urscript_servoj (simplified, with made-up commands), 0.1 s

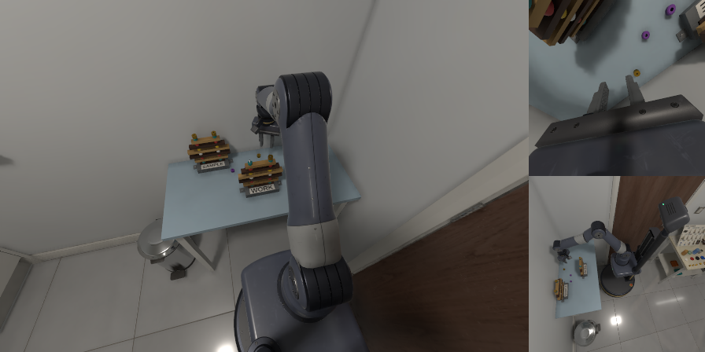R joints 3 49 63 0 68 25, 613 -28 137, -1 0 -100, 47 88 -1, 34. Torso joints 462. Base. Head -14 53. Camera 14 135 719, 59 -15 -79, -25 -97 0
servoj([0.0501, 0.8572, 1.1072, -0.0022, 1.1833, 0.4364])
rq_move(176)
set_torso([0.462])
set_base([0.000, 0.000, 0.0000])
set_head([-0.2486, 0.9179])

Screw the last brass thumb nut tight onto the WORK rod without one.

servoj([0.0302, 0.9720, 1.0013, 0.0044, 1.1650, 0.3055])
set_base([0.000, 0.000, 0.0002])
